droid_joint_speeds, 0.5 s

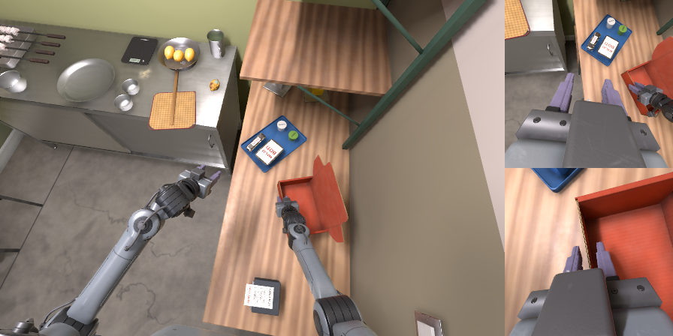R joints 4 -4 -16 46 3 -13 -2, 467 -99 63, 59 16 -79, 26 -96 0, 28. L joints -17 25 -12 123 -17 -53 31, 444 194 381, 68 -18 -71, -26 -97 0, 50. Torso joints 771. Base. Camera 215 9 1078, 36 6 -93, 16 -99 0

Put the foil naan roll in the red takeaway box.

[-0.42, 0.08, 0.03, 0.90, 0.01, -0.47, -0.08, 0.70, 0.00, 0.00, 0.00, 0.00, 0.01, 0.00, 0.00, 0.47, 0.001, 0.000, 0.000, 0.000]
